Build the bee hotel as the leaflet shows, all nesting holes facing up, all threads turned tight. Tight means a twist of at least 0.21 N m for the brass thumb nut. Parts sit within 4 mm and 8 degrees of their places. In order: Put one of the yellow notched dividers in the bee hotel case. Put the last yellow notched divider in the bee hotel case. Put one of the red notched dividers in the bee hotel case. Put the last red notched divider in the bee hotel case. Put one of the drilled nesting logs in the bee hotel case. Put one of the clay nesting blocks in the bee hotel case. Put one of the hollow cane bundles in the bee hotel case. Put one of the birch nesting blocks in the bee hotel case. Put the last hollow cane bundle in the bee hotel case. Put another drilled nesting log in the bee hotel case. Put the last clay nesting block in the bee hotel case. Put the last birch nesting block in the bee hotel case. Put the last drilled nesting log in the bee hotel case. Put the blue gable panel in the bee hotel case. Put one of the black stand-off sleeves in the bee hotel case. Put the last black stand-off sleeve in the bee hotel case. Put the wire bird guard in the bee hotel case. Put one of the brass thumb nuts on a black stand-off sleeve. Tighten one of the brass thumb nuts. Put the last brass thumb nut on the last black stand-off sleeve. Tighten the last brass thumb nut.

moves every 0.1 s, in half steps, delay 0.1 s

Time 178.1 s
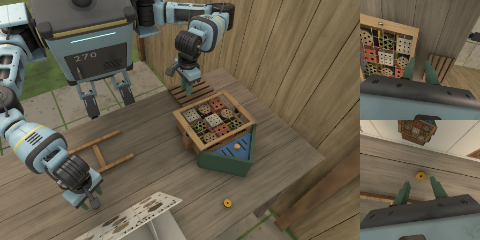C551 R430703323500600500446500416052e369634369 L510666422500600500449500586026e547621488

hold
hold
R502518494
R503538488
R503544492
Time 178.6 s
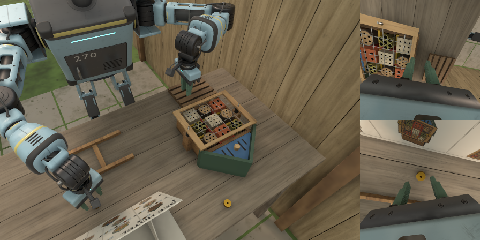C551 R430704322500600500446500416052e370635369 L510666422500600500449500586026e547621488

R502536497
R500522500
hold
hold
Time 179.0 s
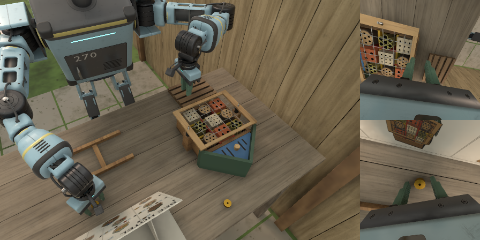C551 R431712321500600500446500416052e373640370 L510666422500600500449500586026e547621488

R500500500500500500467
hold
hold
R500500500
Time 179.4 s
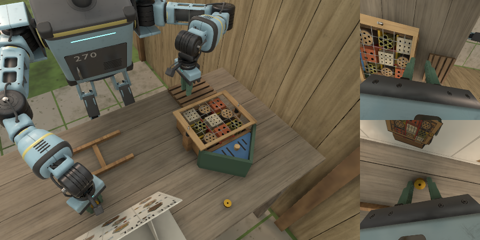C551 R431712321500600500445500416035e373640370 L510666422500600500449500586026e547621488

hold
hold
R500480500500494500500
R502462501500486500490
R504452505500476500500
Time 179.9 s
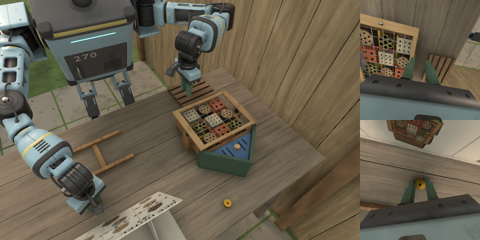C551 R431710321500600500447500415026e373639370 L510666421500600500449500586026e547621488

R505454510500468500500
R510456514500464500500
R513460517500462500500e498472496
R517462522500462500500
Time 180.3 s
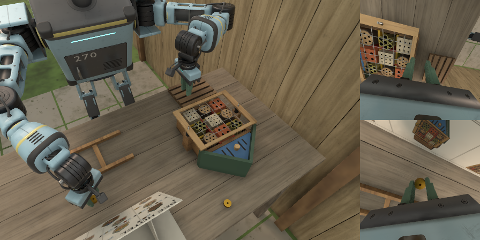C551 R432702323500600500464500407026e371634369 L510666422500600500449500586026e547621488

R518462523500464500500
R519462526502464501500
R517462525500464500500
R519464526500464500500
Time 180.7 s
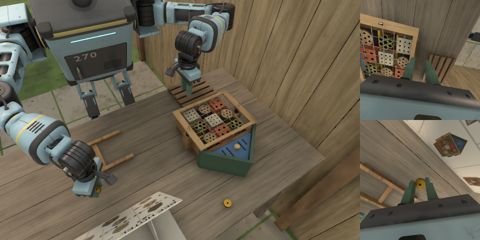C551 R436692328500600500495500400026e371629369 L510666422500600500449500586026e547621488

R517462525501464498500
R520460524501462498500
R518464523500462500500e508476503
R519464526500464500500
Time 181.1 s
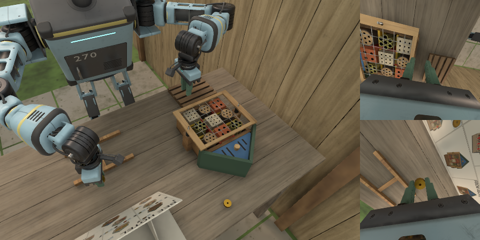C551 R440684334500600500523500403026e371625369 L510666422500600500449500586026e547621488

R519462526500464500500
R517462525500464500500
R518462523500464500500
R518464523500464500500
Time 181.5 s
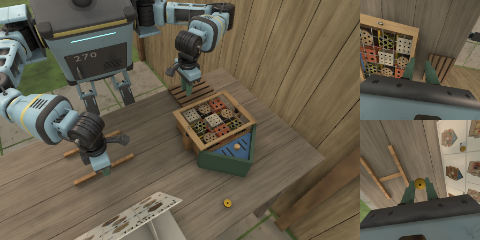C551 R444675339500600500549500413026e373620369 L510666422500600500449500586026e547621488

R520464524500464500500
R517462525500464500500
R516464524500466500500e513478506
R514472519500472500500e510482506
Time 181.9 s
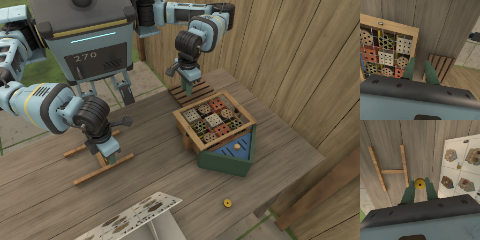C551 R448667345500600500571500430026e375617370 L510666422500600500449500586026e547621488

R512478515500478500500e511488505
Re503496502
R502496501
R500498500500500500500
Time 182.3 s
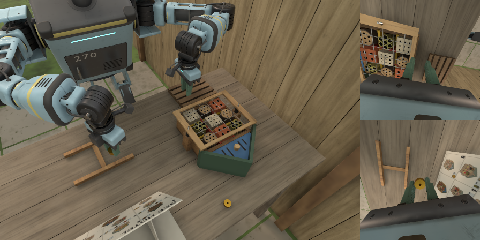C551 R451663348500600500582500442026e377614371 L510666422500600500449500586026e547621488

hold
R500500500
B502500505
B504500515
B506500525
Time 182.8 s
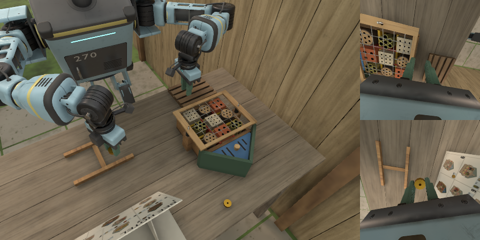C551 R451662348500600500582500443026e378614371 L510666422500600500449500586026e547621489

B508499535
B511499544
B513499553
B515499560
